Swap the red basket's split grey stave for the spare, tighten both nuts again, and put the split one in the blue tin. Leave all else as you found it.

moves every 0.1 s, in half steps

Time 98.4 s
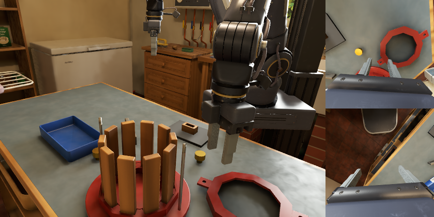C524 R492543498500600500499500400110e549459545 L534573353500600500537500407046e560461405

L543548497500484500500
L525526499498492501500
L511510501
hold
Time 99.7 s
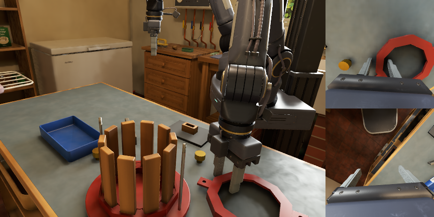C524 R492543498500600500499500400110e549459545 L539590353500600500542500409046e552468398

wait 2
L501498502500500500464
hold
L502498501
hold
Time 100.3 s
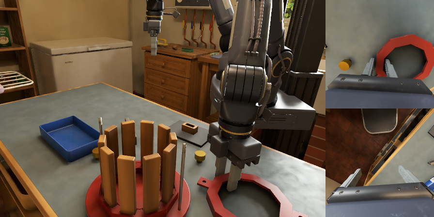C524 R492543498500600500499500400110e549459545 L539590353500600500542500409024e552468398

hold
hold
L501494502
L501476502
L501452502
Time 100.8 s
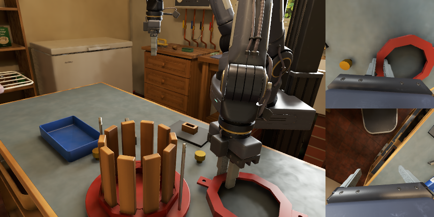C524 R492543498500600500499500400110e549459545 L538589353500600501542501409020e553467398

L498430501
L492418500
L484406501
L476396503e542470535
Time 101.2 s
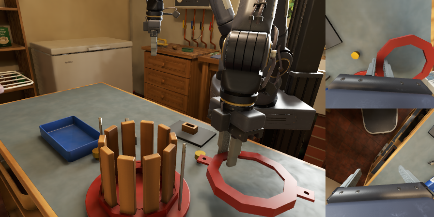C524 R492543498500600500499500400110e549459545 L537572353500600501542501409020e562460405

L470390503e545474530
L464392505
L449402505
L431416507
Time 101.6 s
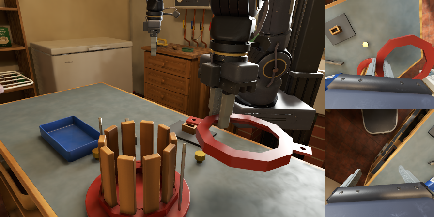C524 R492543498500600500499500400110e549459545 L528551354500600501543501410020e570456410

L413442508
L400466510
L394490509
L392502510
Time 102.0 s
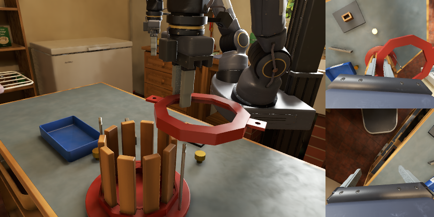C524 R492543498500600500499500400110e549459545 L508543355500600501542501409020e557460411

L395510511
L402508509
L423506507
L449502505
